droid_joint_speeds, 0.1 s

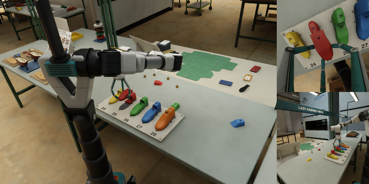R joints 63 47 -79 119 -110 91 63, 363 -122 108, -1 -1 -100, -99 -12 1, 64, tips 0 -36 198, 36 21 199, -32 20 199. Torso joints 493. Base. Camera -789 -514 954, 80 19 -57, 17 -98 -10

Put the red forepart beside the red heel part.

[-0.11, -0.02, -0.06, -0.08, -0.13, -0.10, -0.03, 0.72, 0.000, 0.000, 0.000, 0.000, 0.000, 0.000, 0.000, 0.000, 0.000, 0.000, 0.000, 0.000, 0.00]
